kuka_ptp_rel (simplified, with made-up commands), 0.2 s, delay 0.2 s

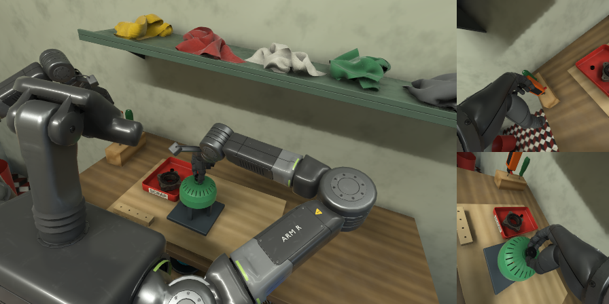R joints 124 38 -100 118 84 -59 48, 450 -38 180, 0 0 -100, 79 62 0, 19, tips 15 32 123, 24 65 125, 6 66 125, -10 40 62, -21 39 56. L joints 106 71 -66 103 80 -88 30, 500 377 255, 0 0 -100, -100 0 0, 69, tips 15 -5 124, 21 -89 125, 5 -89 125, -12 -89 122, -27 -91 109. Torso joints 200. Base. Camera -126 -300 711, 79 24 -56, 36 -93 11

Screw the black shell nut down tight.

R: PTP_REL {A1 2.28, A2 -8.42, A3 -1.67, A4 -3.33, A5 3.08, A6 -12.49, A7 23.61}
R: GRIP(4.1)
R: SET_thumb({thumb_x -0.1, thumb_y -1.2, thumb_z 0.8})
R: SET_ring({ring_x 0.1, ring_y 0.0, ring_z -1.8})
R: SET_little({little_x -0.3, little_y 0.0, little_z -1.4})
L: PTP_REL {A1 -0.12, A2 -0.03, A3 -0.08, A4 0.02, A5 -0.07, A6 0.10, A7 0.05}
L: GRIP(69.8)
